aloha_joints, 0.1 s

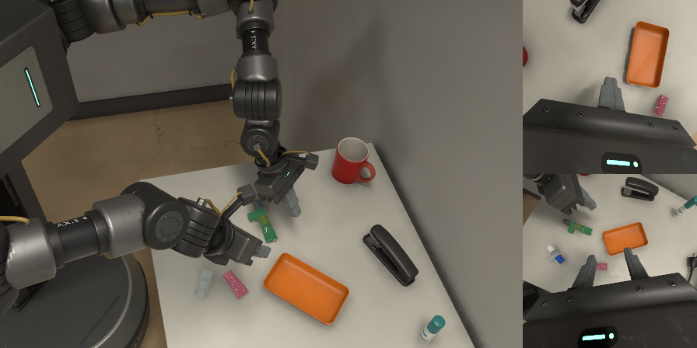R joints 110 7 -113 83 -36 10 -89, 628 72 208, 27 54 -80, 96 -15 23, 50. L joints 107 32 -120 101 -54 -17 -26, 642 246 110, 50 -2 -86, -5 -100 0, 0. Torso joints 729. Camera 825 -382 1077, -24 55 -80, 86 50 8
[1.871, 0.567, -2.101, 1.771, -0.935, -0.299, -0.462, 0.00, 1.922, 0.127, -1.965, 1.455, -0.621, 0.183, -1.557, 0.45, 0.729]

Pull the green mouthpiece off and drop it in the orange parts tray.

[1.871, 0.582, -2.103, 1.791, -0.922, -0.306, -0.487, 0.00, 1.924, 0.129, -1.965, 1.459, -0.620, 0.180, -1.558, 0.45, 0.729]
